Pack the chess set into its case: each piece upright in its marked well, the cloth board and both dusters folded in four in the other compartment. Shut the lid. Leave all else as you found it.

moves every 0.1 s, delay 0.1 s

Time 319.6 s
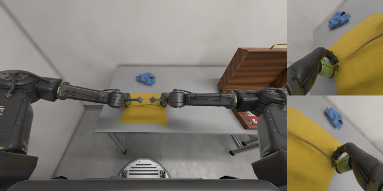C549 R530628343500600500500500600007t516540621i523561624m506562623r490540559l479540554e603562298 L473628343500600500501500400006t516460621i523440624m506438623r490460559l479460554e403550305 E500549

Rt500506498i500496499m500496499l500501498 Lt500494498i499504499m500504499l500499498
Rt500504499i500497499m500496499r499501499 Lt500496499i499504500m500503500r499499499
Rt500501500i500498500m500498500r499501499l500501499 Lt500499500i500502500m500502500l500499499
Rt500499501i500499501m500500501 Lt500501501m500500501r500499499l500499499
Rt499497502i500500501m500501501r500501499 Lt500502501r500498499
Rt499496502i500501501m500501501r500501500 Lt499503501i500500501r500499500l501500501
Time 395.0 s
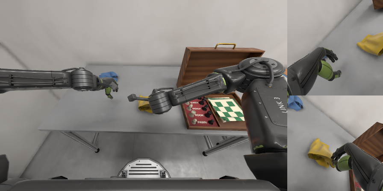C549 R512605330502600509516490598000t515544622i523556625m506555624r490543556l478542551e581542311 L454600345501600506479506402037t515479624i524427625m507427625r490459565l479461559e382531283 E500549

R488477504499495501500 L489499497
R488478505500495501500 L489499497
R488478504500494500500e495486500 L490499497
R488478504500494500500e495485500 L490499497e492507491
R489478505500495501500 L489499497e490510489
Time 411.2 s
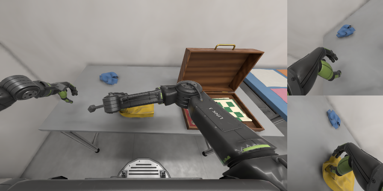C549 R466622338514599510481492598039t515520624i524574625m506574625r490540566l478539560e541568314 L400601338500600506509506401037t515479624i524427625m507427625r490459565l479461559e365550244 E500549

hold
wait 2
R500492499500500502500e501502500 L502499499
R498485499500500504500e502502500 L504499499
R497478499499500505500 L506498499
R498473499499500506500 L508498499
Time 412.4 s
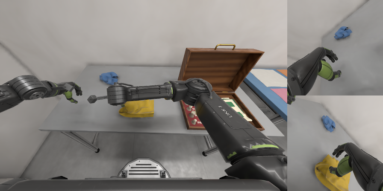C549 R472608337502600508484492598041t515519624i524575625m506575625r490540566l478539560e553565315 L409601338499600506507506400037t515479624i524427625m507427625r490459565l479461559e366548250 E500549

R529490495500503502500 L522499499501502500500
R530490496499503501500 L522499499501502500500
R530491496499503501500 L523499499500502500500
R531494496500503501500 L525499499e505490518
R532498496500503500500 L528501499500501500500e507489522
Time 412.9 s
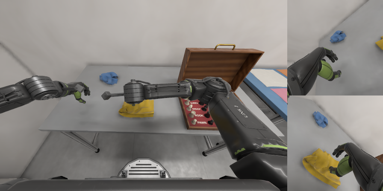C549 R487603335499600508491492599041t515519624i524575625m506575625r490540566l478539560e568564314 L420601338499600506504506400037t515479624i524427625m507427625r490459565l479461559e368544258 E500549

R532499497500503500500 L529501499500502500500e508491523
R531499497500503500500 L529502499e508492523
R531500496499503500500 L529501499500502500500e509492523
R531500496499503500500 L529501498e512492525
R532498496500503500500 L529501499500501500500e512493525
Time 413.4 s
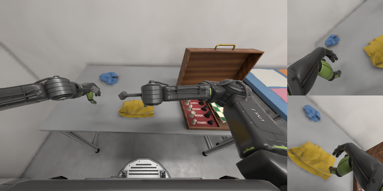C549 R504603333500600508496492600041t515519624i524575625m506575625r490540566l478539560e583564310 L435602338499600506501506400037t515479624i524427625m507427625r490459565l479461559e373540271 E500549

R531499496500503500500 L528502499500501500500e514494525
R525499497500503499500 L523501499500501500500e512495520
R517499498 L517500498500501500500e509496514
R509498499500501500500 L509499499
hold
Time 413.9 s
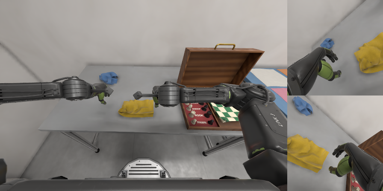C549 R516603332500600508501492600041t515519624i524575625m506575625r490540566l478539560e593564305 L447603338499600506499506400037t515479624i524427625m507427625r490459565l479461559e378537280 E500549

hold
hold
hold
R500500499 L501499499500504500500
Ri500499500 L503499498500508500500i500501500
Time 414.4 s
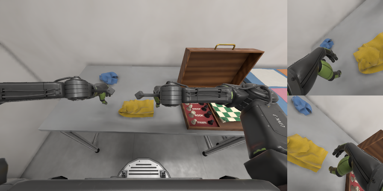C549 R517603332500600508501492600041t515519624i524575625m506575625r490540566l478539560e593564305 L447603338500600506499506400037t515479624i524427625m507427625r490459565l479461559e378537280 E500549

R500501498 L504500498500512500500
R499501498 L504500498500515501500t500499500m500501500
R499501498 L504500498500516501500
R499501498t500501500m500499500 L505500498499516500500i500501500
R499502498 L505500499499517500500
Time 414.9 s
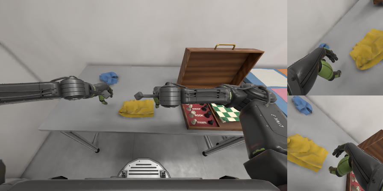C549 R516604332500600508501492600041t515519624i524574625m506575625r490540566l478539560e592564305 L449604337500600505474505404036t515479624i524428625m506428625r490459565l479461559e376538276 E500549

R499502498 L505500499500517500500t500499500e499495496
R499501498 L505500498500516501500e500495498
R499501497t500501500 L505500497499516501500i500501500
R499501497t500500501 L505500497499517501500i500501500
R499501498t500500501 L505500498499517500500
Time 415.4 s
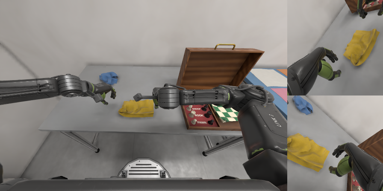C549 R515605331500600508501492600039t515520624i524574625m506574625r490540566l478539560e591565306 L451604337500600503446503416034t515478624i524429625m506428625r490459565l479461559e375537275 E500549

R499502498t501500500 L505500498499517500500
R499502498t500501499i500499500m500499500 L505500498499516501500e500506503
R499501498 L505500498500516501500m500501500
R500501498 L505500498500517500500
R500502498 L505500498500517500500t500495499i500503499m500502499
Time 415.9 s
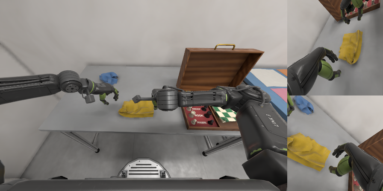C549 R514607330500600508501492600038t515520624i524574625m506574625r490540566l478539560e590566306 L454605336500600502423502437034t515478624i524429625m506429625r490459565l479461559e376539276 E500549

R499501498 L505500499499517500500t499500500i500501500m500501500
R499501498 L505500498499517501500t500496500i500502500m500502500
R499501498 L505500498500517501500t500501500i500499500m500499500
R499501498 L505501498500517501500t500501500i500499500m500500501
R499502498 L505500498499517501500
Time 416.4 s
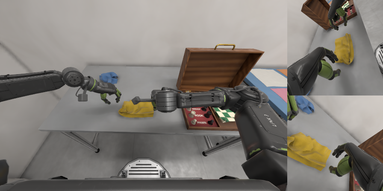C549 R513608330500600508501492600038t515520624i524574625m506573625r490540566l478539560e589567306 L456606335500600501407501464030t515475624i524431625m506430625r490459565l479461559e378541280 E500549

R499502498 L505500498499516500500
R498503498 L505502498500516500500m500500499e507502510
R498503498 L505502498500517500500
R498503498 L505501499500517500500
R498503498 L505502499500516500500
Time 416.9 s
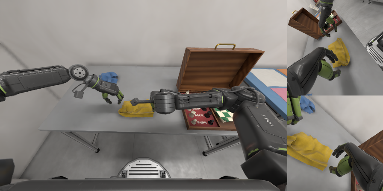C549 R512609329500600508501492600038t515520624i524574625m506573625r490540566l478539560e588568306 L458606335500600500400500494031t515476624i524430625m506430625r490459565l479461559e382543286 E500549

R498504498e498499501 L505502498500516500500
R499503498 L505502498500516501500
R499503498500500500500 L505502499500517501500
R498504498 L505502499500517500500
R498503498 L505502498500516500500
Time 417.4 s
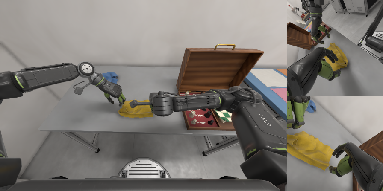C549 R511612328500600507501493600038t515520624i524574625m506573625r490540566l478539560e587569307 L461608335500600500403500525031t515476624i524430625m506430625r490459565l479461559e387546293 E500549

R498503498 L505502498500516500500
R498503498 L505502498500517500500
R498503498 L505501499500517501500e515499513
R499503498 L505501499500516501500
R499503498 L505501498500516500500
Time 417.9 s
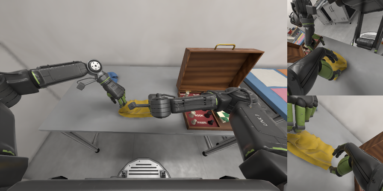C549 R509614328500600507501493600038t515520624i524574625m506573625r490540566l478539560e585570307 L463610334500600500415500553031t515476624i524430625m506430625r490459565l479461559e394547299 E500549

R498504498 L505502498500516500500
R498506498499500500500 L504504499500513500500
R498508499 L503507499500508500500
R499510498 L502509499
R499512498 L501510499
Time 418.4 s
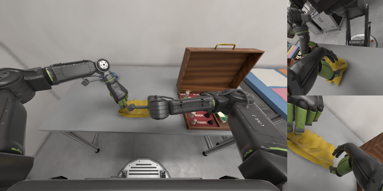C549 R508617327500600506501494600038t515520624i524574625m506573625r490540566l478539560e584573307 L465613334501600500429501571031t515476624i524430625m506430625r490459565l479461559e399549303 E500549

R500510498 L500509499
R500507499 L500506499
L501502499
hold
hold
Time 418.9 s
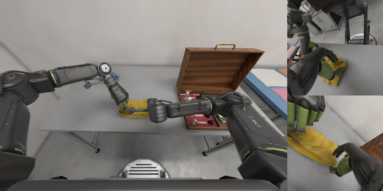C549 R508622327500600506501494600038t515520624i524574625m506573625r490540566l478539560e584575306 L465616334501600500429501571031t515476624i524430625m506430625r490459565l479461559e399551303 E500549

hold
R500501499 L500501499
R500503499 L500502500
R500505499 L500504500e503498503
R500506499 L501506500e504500502
R500506499 L501506500
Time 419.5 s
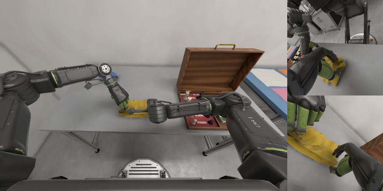C549 R508624327500600506501494600038t515520624i524574625m506573625r490540566l478539560e584576306 L465618334500600500429500571031t515476624i524430625m506430625r490459565l479461559e400551303 E500549

R500506499 L501507499500501500500
R500506499 L501506499
R501506499 L501506500
R501505499 L500505500
R501504499 L500503500
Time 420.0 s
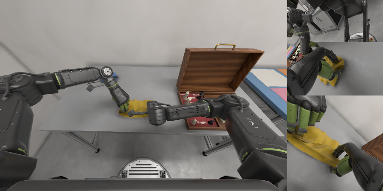C549 R508627327500600506501494600038t515520624i524574625m506573625r490540566l478539560e584578305 L465622334501600500430501571031t515476624i524430625m506430625r490459565l479461559e401553304 E500549

R500502499e500498501
L501500499
Rt501500501
hold
R501502499500500500500t501499501
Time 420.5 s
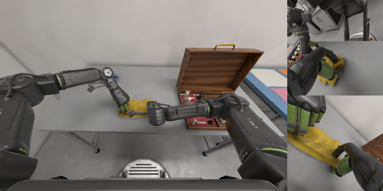C549 R508628327500600506501494600038t514521624i524574625m506573625r490540566l478539560e584577306 L465623334501600500430501571031t515476624i524430625m506430625r490459565l479461559e401554304 E500549

Rt501505499i499497499m500497499r500500499l500500499 Lt500495500i500502500m500502500
Rt502513498i499493499m500493499r500500497l501500497 Lt500498500
Rt502520495i499490498m500490497 Lt500493499i500503500m500503500
Rt502518496i499491499m500492498r500500497l501501497 Lt500501500i500500501m500500501
Rt499490502i501504501m500505501r500500502l500500502 Li500499500
Rt498482504i501508502m500507503r500500502l500500502 Lm500499500
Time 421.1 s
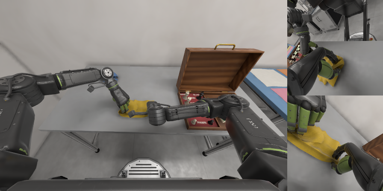C549 R508628327500600506501494600009t517539620i523564624m506563623r490540562l479540556e584578305 L465623334501600500430501571025t515472624i524432626m506432625r490459565l479461559e401554304 E500549

Rt499484503i501509502m500506502r500500502
Rt499489502r500500502l500500501
Rt500497501i500499500m500499500
Rt500496501i500496499r500500501 Lt500495499i500503499m500503499
Lt500498500i500502500m500502500
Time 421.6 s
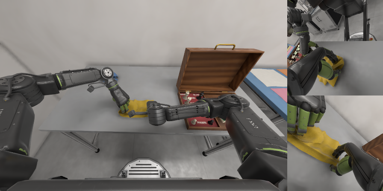C549 R508628327500600506501494600030t515526624i524572626m506570625r490540566l479539559e584577305 L465623334501600500430501571028t515474624i524432625m506432625r490459565l479461559e401554304 E500549

Rt500496501i500498500 Lt501494499i500503500m500503499
Ri500500501 Lt500500501m500502501
Rt500503500i500498500m500497499r500500499 Lt500497500m500502500
Rt501511497i499494498m500493498r500500497l500500498 Lt500503500i500499500m500499500
Rt502519495i499490497m500490497l501500497 Lt500494499i499503500m500503499r500500499l500500499
Rt501514496i499494498m500494498r500500497 Lt500502500i500500501m500499500r500500501l500500501
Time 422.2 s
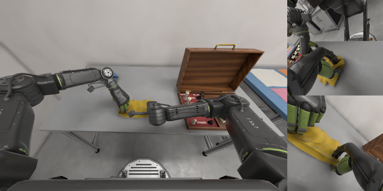C549 R508628327500600506501494600017t516533622i523565624m506564624r490540564l479539558e584578305 L465623334501600500430501571021t515470624i524435625m506435625r490459565l479461559e401554304 E500549

Rt501510497i499495499m500495499r500500497l501501497 Lt500497500i500501500m500502500r500501500l500499500
Ri500496499m500496499r500500497 Lt500503501m500499501r500500501l500500501
Rt500504500i500496500m500497500r500500497l500500498 Lt500495499i500504499m500503499r500500499l500500499
Rt500505499i500496500m500497500r500500497l500500498 Lt500499500i500503500m500503500r500500501l501500500
Ri500496500m499496500l500500498 Lt500495499m500502499r500500499
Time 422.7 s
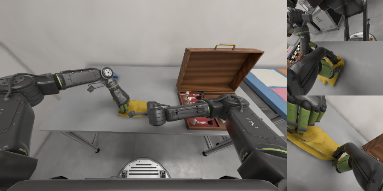C549 R508628327500600506501494600001t516543621i523559624m506559623r490540560l479540554e584578305 L465623334501600500430501571014t515467623i523438625m506437624r490460565l478461559e401554304 E500549

Rt500502500m499497500r500501498l500501498 Lt500501501m500501501r500500501
Rt500499501i500498500m500499500 Lt500496499i500502499m500502499r500500499l500500499
Rl500501499 Lt500500501i500502500m500502501r500500501l500500501
Rt499498501i500499500r499501499l500501499 Lt500496499i500502500m500501500r500500499l500500499
Rt499498501m500500501r499502500 Lt501489496i499506498m500505498r500500497l500500498
Rt499497501i500501500r500501501l500500501 Lt502483494i499509497m499508496
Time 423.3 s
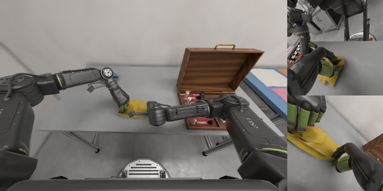C549 R508628327500600506501494600003t516539623i523558624m506558624r490542557l478542551e584578305 L465623334501600500430501571004t516461622i523442624m506442624r490460564l479461558e401554304 E500549

Rt500499500i500500501r500500503l501499503 Lr500500497l501500497
Rt500506499i500497500m500497499r500500502 Lt501488496r500500497
Rt501512496i499494498m500494497r500501500l501500500 Lt501488495i498507498m500506498l501499498
Rt502516494i499492497m499492497r500501498l500501498 Lt502487495i498508498r500500497l500500498
Rt502516494i499492497m499492497r500501497 Lt502488495m500506498l500500498
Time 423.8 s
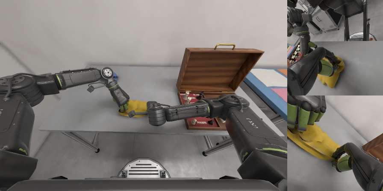C549 R508628327500600506501494600001t515541623i523557624m506556624r490542559l479541553e584578305 L465623334501600500430501571000t515457622i523445624m506445623r490460560l479460555e401554304 E500549

Lt502487495i499508497m500506498r500499497l500500498
Ri498492497l500500499 Li499508497m500507498l500499498
Ri498491497m500492496 Lt502486494
Lt502485494i498509497m499507497r499499499l500499499
Ll500499499
Rt502516493 Lr500499499
Lm500508497r500499499
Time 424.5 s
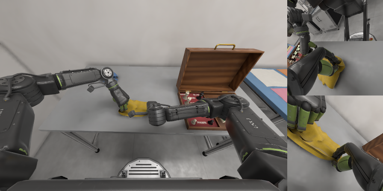C549 R508628327500600506501494600000t515541623i523556625m506556624r490543557l478542551e584578305 L465623334501600500430501571000t515457622i523445625m506446624r490458557l478459551e401554304 E500549

R501499500m499491496r500500499 L500497500501497500500r500498499
R502496500 L500495500500493500500i498509496
R503492502 L499493501500489500500t502484493
R503488503 L498491501500486500500
R504487503 L498490501500484500500
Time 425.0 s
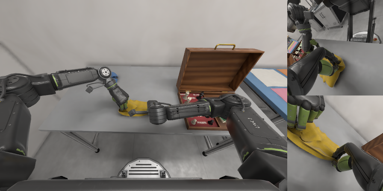C549 R509625328500600506501494600000t515541623i523556625m506556625r490543556l478542551e585576305 L465621335500600500420500560000t515458622i523446625m507446624r490457556l478459551e397553302 E500549

R504487503 L499490501500483500500e488492492
R504487503 L499490502501483500500
R504487503 L499489502501483500500
R504487503 L499489501500484500500
R504488503 L499490501500484500500
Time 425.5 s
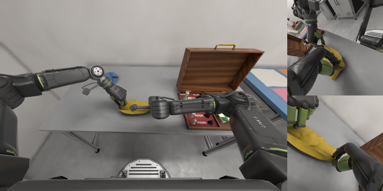C549 R511619330500600506501494600000t515541623i523556625m506556625r490543556l478542551e587573306 L464616336500600500405500532000t515458622i523446625m507446624r490457556l478459551e391549297 E500549

R504488503 L498490501500484500500
R504487503 L499490501500483500500e491492491
R504487503 L499490502500483499500e492489491
R505488504i499491497 L499490503501484499500
R505490505 L500490503500484500500
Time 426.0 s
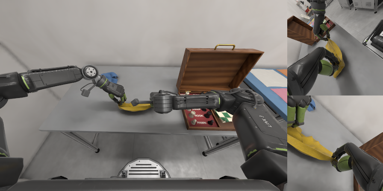C549 R513613332500600506501494600000t515541623i523556625m506556625r490543556l478542551e589569306 L463611338501600500400501502000t515458623i523446625m507446624r490457556l478459551e386544291 E500549

R505488507e505490500 L501489505500484500500
R505489507t502517493e504490500 L502490505501484499500
R505490507e504491500 L501490506501483499500
R505490507e504494499 L501490505500483500500
R505489507e504494499 L501490505500484500500
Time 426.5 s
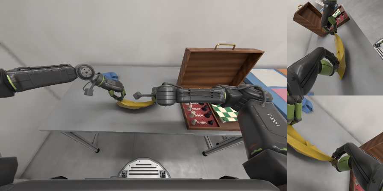C549 R515608336501600506501494600000t515541623i524556625m506556625r490543556l478542551e592565305 L463606341501600500404501472000t515458623i523446625m507446624r490457556l478459551e384539289 E500549

R505489507 L501490505501484499500
R505490507 L501491505501483499500
R505489507 L501489506501483500500
R505489507 L501489505500484500500
R506489508 L502490505500484499500e505483500
